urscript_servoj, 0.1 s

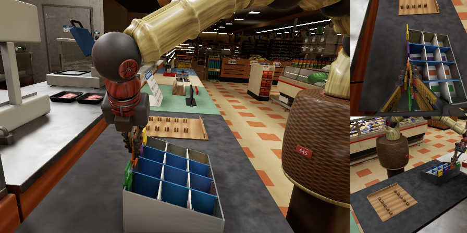R joints -5 62 19 39 -28 78 -51, 779 -62 165, -22 -48 -85, -91 40 0, 3. Torso joints 409. Camera 901 475 425, -38 -88 -30, -92 38 6
servoj([-0.0880, 1.0843, 0.3360, 0.6768, -0.4925, 1.3590, -0.8829])
rq_move(249)
set_torso([0.409])

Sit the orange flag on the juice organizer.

servoj([-0.0886, 1.1015, 0.3360, 0.6691, -0.4933, 1.3498, -0.8782])
rq_move(255)
